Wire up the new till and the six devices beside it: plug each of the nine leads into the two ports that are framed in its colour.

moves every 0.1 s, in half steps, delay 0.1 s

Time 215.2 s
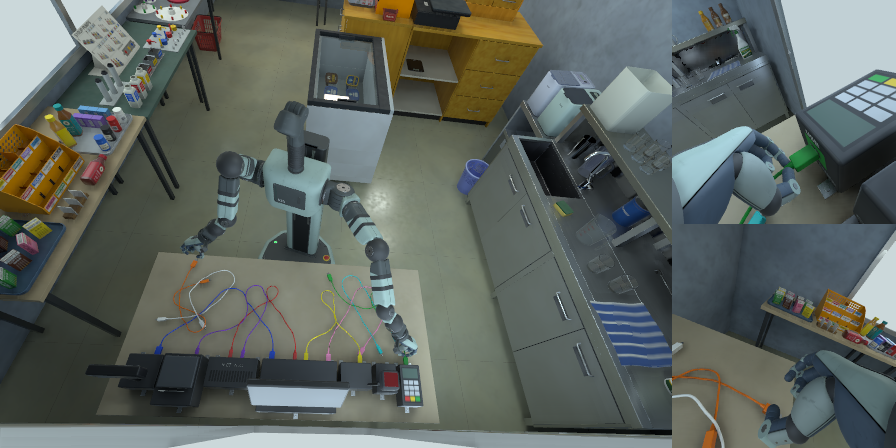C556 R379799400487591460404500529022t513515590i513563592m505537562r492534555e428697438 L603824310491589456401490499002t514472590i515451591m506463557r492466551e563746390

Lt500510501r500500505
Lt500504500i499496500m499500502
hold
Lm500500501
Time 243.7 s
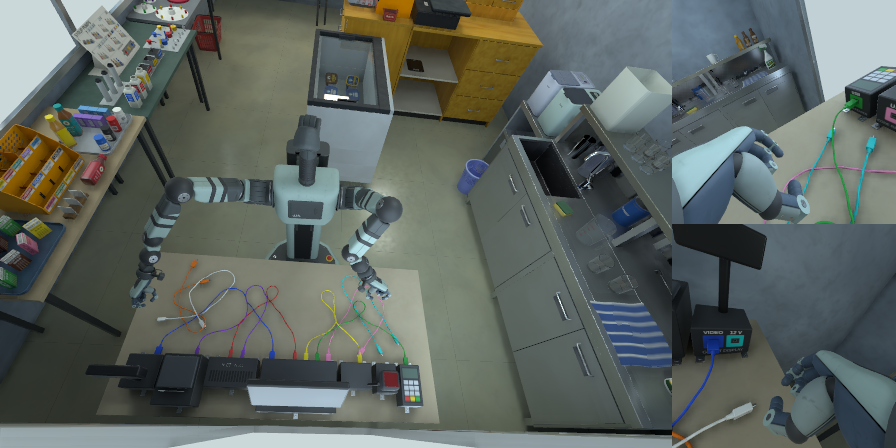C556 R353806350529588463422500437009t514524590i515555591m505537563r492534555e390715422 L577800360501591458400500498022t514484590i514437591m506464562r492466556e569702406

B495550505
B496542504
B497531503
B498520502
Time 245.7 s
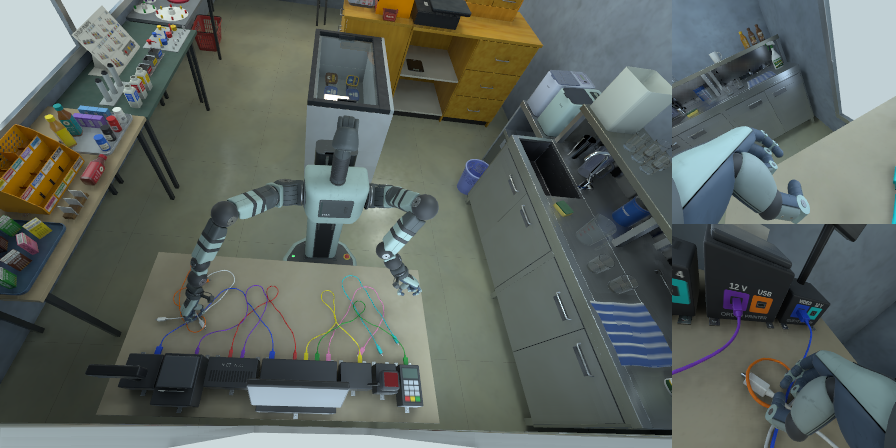C556 R392829344530594483423513438003t515528589i515550591m505536562r492534555e424729406 L607800365502591458400500496022t514484590i514437591m506464562r492466556e597702411

R502504502
hold
hold
hold
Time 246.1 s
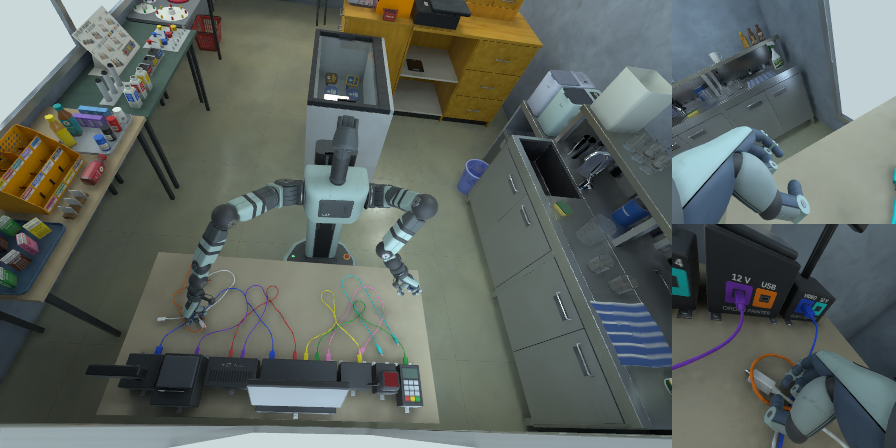C556 R392830343530594482423513438006t515526590i515553591m505536562r492534555e424730406 L607800365502591458400500496022t514484590i514437591m506464562r492466556e597702411

hold
hold
R500496502
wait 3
R500502502
R500508500
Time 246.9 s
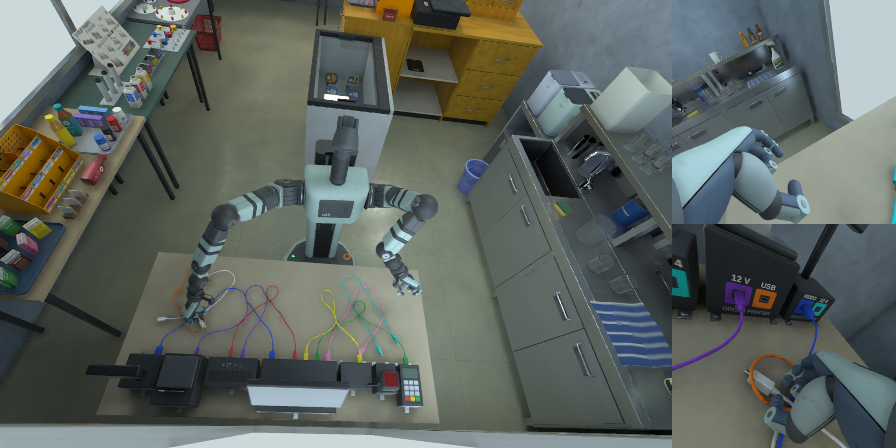C556 R391830343529594482423513438006t515526590i515553591m505536562r492534555e424730406 L607800365502591458400500496022t514484590i514437591m506464562r492466556e597702411

R502510500498500500500
R502510502
R503508504
hold
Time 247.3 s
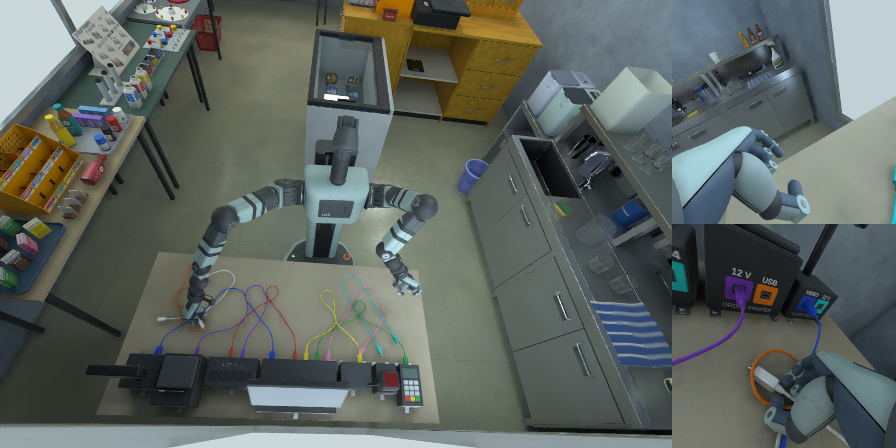C556 R391833343529594482423512438006t515526590i515552591m505536562r492534555e424732406 L607800365502591458400500496022t514484590i514437591m506464562r492466556e597702411

hold
Rt500502500i500499500
Rt500505500i501496500
hold
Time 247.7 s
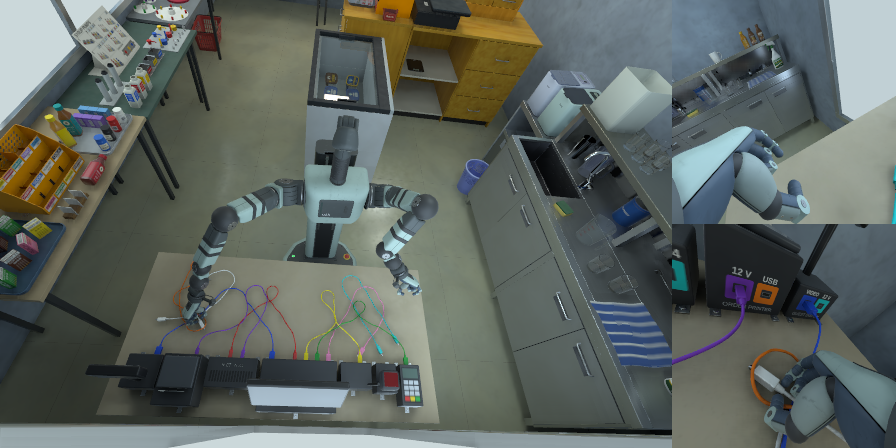C556 R392833343529594482423512438004t515527590i515551591m505536562r492534555e424732406 L607800365502591458400500496022t514484590i514437591m506464562r492466556e597702411

Ri501496500
Ri500496500
Rt500502500i500496500
Rt499500500
Rt500503498i501497498m500500499
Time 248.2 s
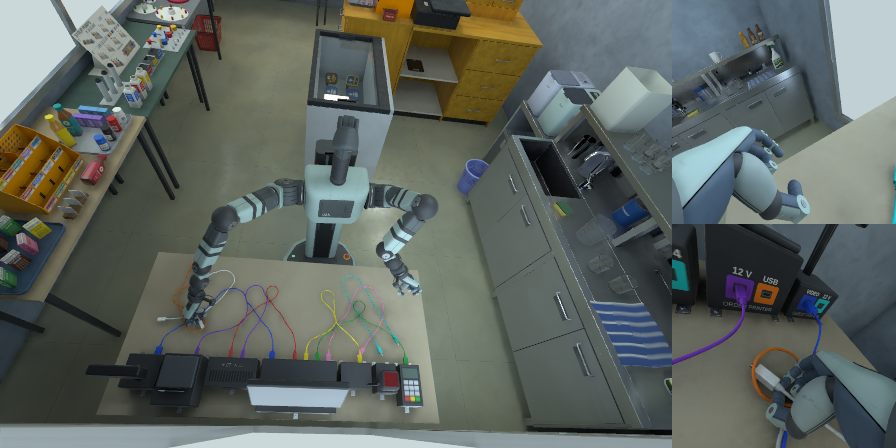C556 R392833343529594482423512438000t515530590i516547592m505536562r492534555e424732406 L607800365502591458400500496022t514484590i514437591m506464562r492466556e597702411

Rt500507497i501493496m500500497r500500498
Rt501510495i502491494
R500498502m500500497r500500498
R497494505i502492496m500500497r500500498
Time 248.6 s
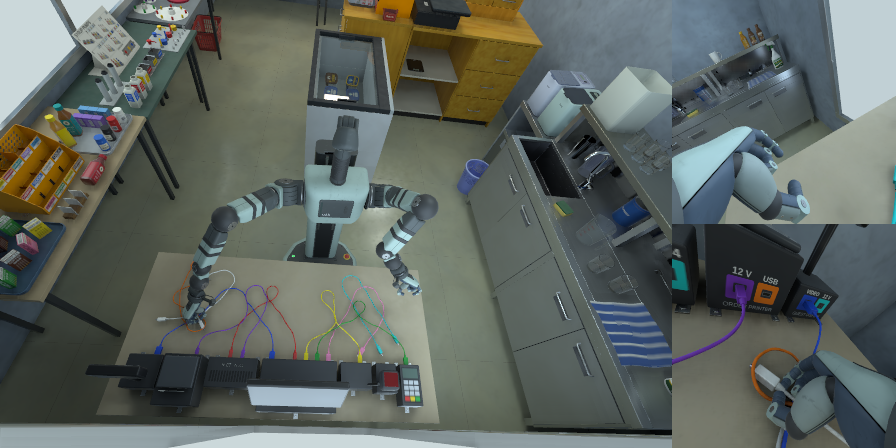C556 R392833343529594482423512438000t515531590i516545591m505536560r492534554e424732406 L607800365502591458400500496022t514484590i514437591m506464562r492466556e597702411

R494490511r500500498
R488482519m500500497r500500498
R485474526r500500498
R486462523
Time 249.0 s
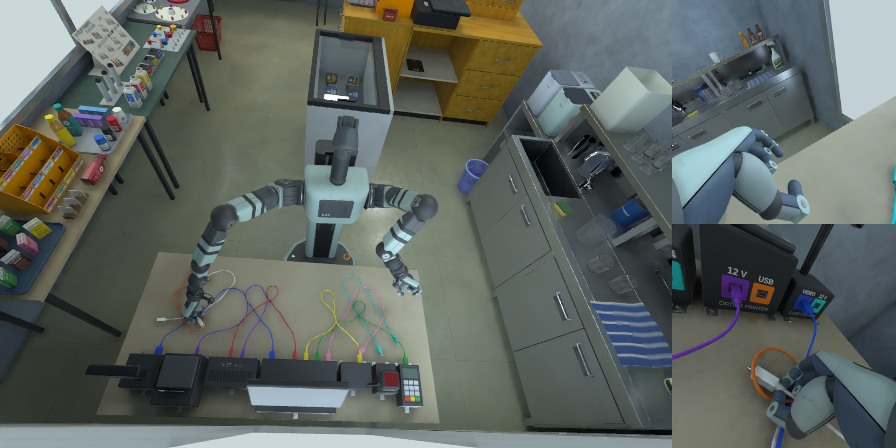C556 R389830346529594482423512438000t515532589i516545591m505537556r492534551e422729408 L607800365502591458400500496022t514484590i514437591m506464562r492466556e597702411

R491456516t501509496m500500498r500500498
R495462507
R499474504
R500484502m500501498r500501498
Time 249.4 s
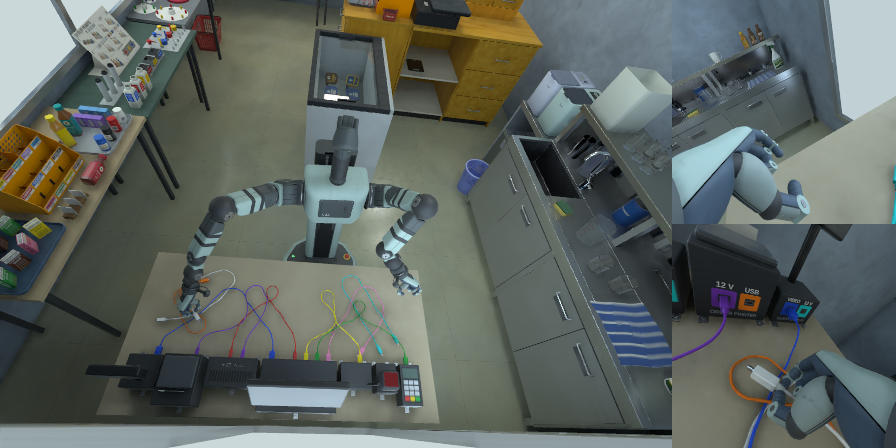C556 R387823348529594482423512438000t515532590i516545591m505537554r492534549e422723411 L607800365502591458400500496022t514484590i514437591m506464562r492466556e597702411

hold
hold
hold
R509488502498502502500r500501499
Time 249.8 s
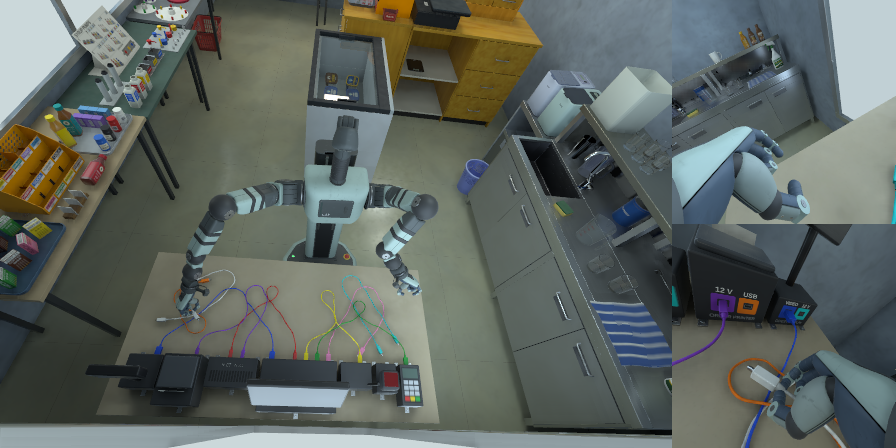C556 R387822348529594482423512438000t515532590i516545591m505538553r492535547e422723412 L607800365502591458400500496022t514484590i514437591m506464562r492466556e597702411

R516474501497504505500
R528456496493508507500
R540444496489512508500
R556444493489516508500
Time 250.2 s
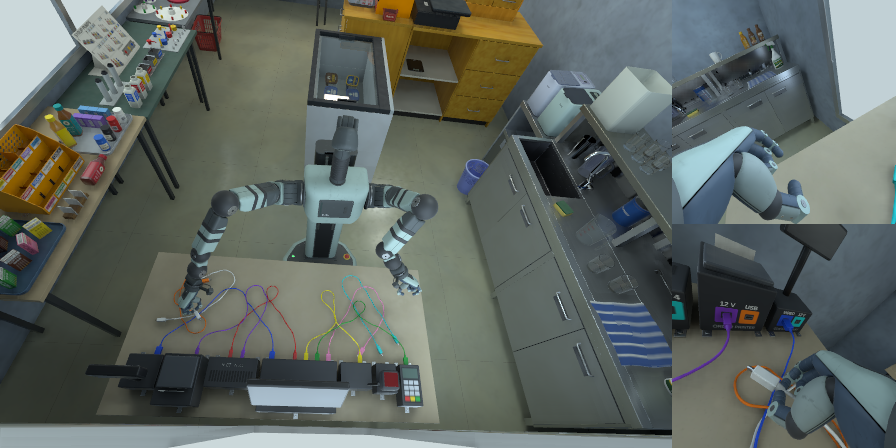C556 R392813347524594475419505442000t515532590i516545591m505538553r492536547e428714413 L607800365502591458400500496022t514484590i514437591m506464562r492466556e597702411

R571454489489522506500
R587474484488530502500
R596492482490534500500
R602502481492536500500
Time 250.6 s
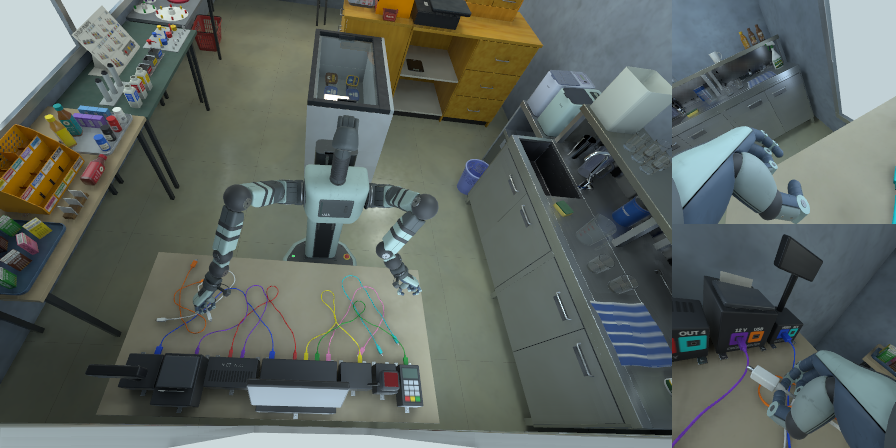C556 R407807344516592465410499457000t515532590i516545591m505538553r492536547e438707411 L607800365502591458400500496022t514484590i514437591m506464562r492466556e597702411

R605506482491536498500
R605508482489536496500
R602508481491536498500
R594512479493534497500
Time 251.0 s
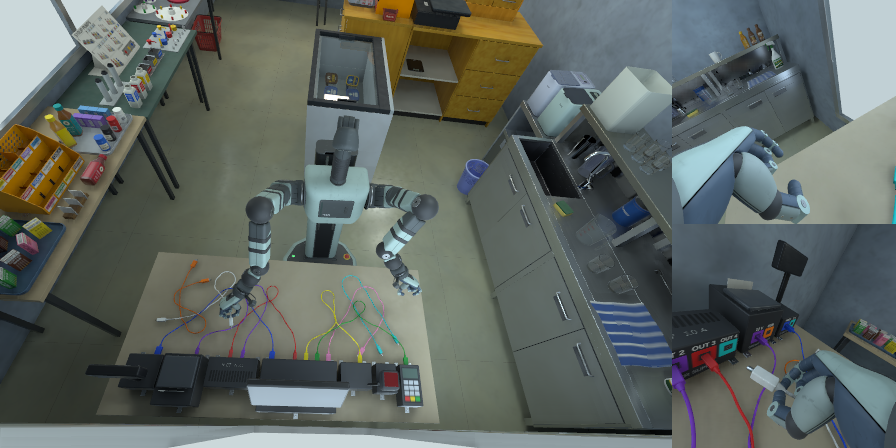C556 R433809339505589454401498486000t515532590i516545591m505538553r492536547e462709399 L607800365502591458400500496022t514484590i514437591m506464562r492466556e597702411

R583520475495528497500
R563532469500520498500
R546540464504514499500
R533544463508508500500
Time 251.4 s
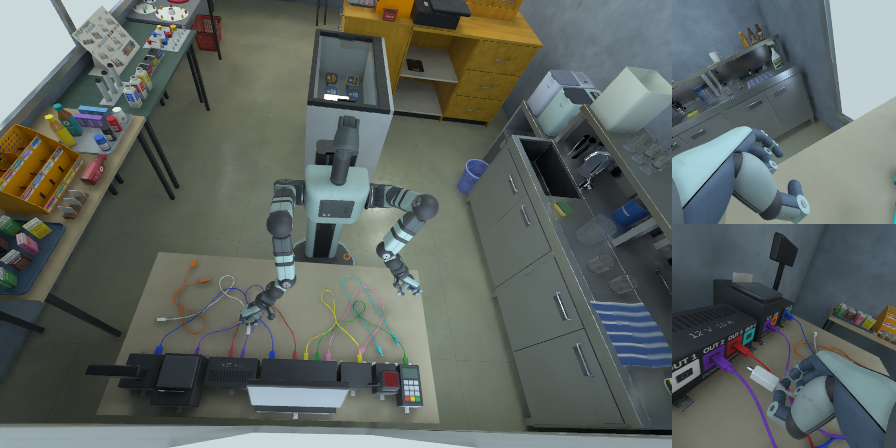C556 R447814333499588453400500502000t515532590i516545591m505538553r492536547e473716393 L607800365502591458400500496022t514484590i514437591m506464562r492466556e597702411

R523544463508502500500
R515536466506500499500
R508526472504500499500
R503514477
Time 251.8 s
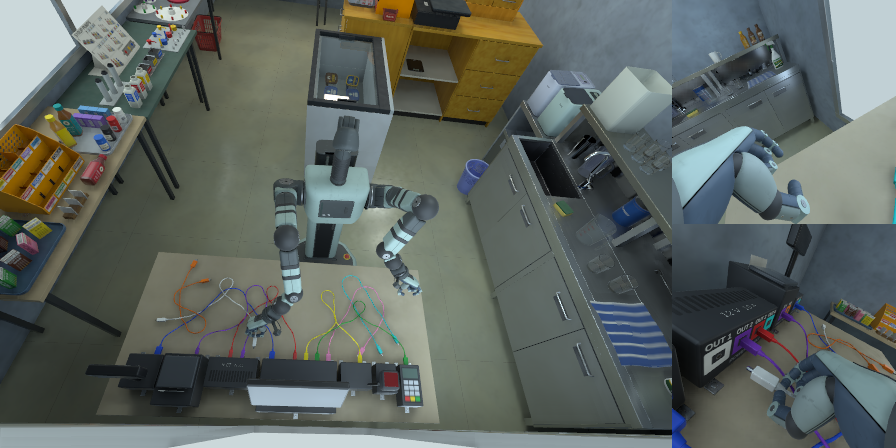C556 R452823325498591458400500504000t515532590i516545591m505538553r492536547e479728388 L607800365502591458400500496022t514484590i514437591m506464562r492466556e597702411

R500506482
R498500488500500500500
R498498492
R499498494
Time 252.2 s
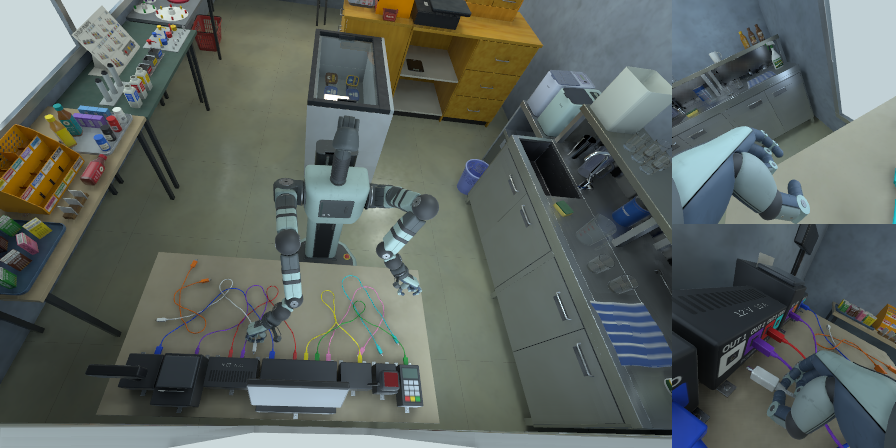C556 R452825320498591459400499505000t515532590i516545591m505538553r492536547e480734386 L607800365502591458400500496022t514484590i514437591m506464562r492466556e597702411

R499498496
hold
hold
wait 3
R498500502
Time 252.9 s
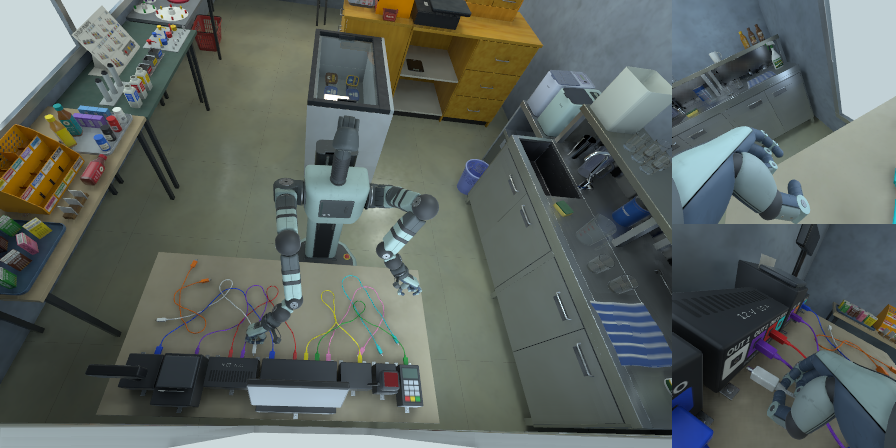C556 R452825320498591459400500504000t515532590i516545591m505538553r492536547e480734386 L607800365502591458400500496022t514484590i514437591m506464562r492466556e597702411

hold
hold
R498498502
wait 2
R503494495498504500500
R506492489498506498500
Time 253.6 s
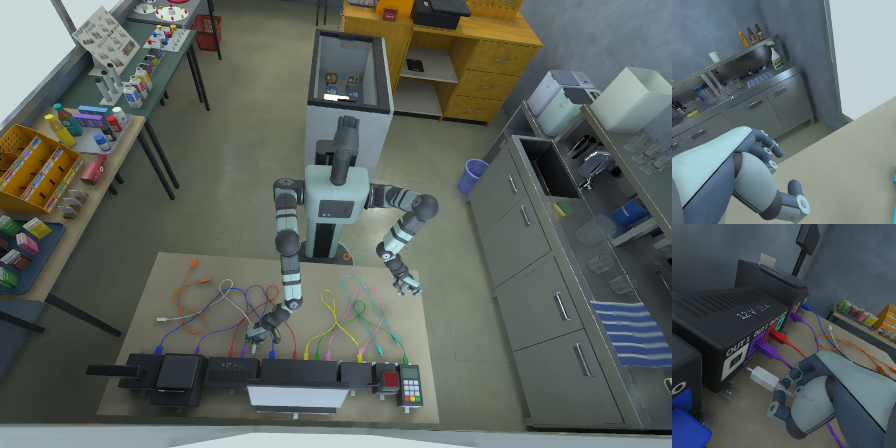C556 R452825319498591459400499505000t515532590i516545591m505538553r492536547e481735386 L607800365502591458400500496022t514484590i514437591m506464562r492466556e597702411

R506494489
R500496490
R498498492
R499498494
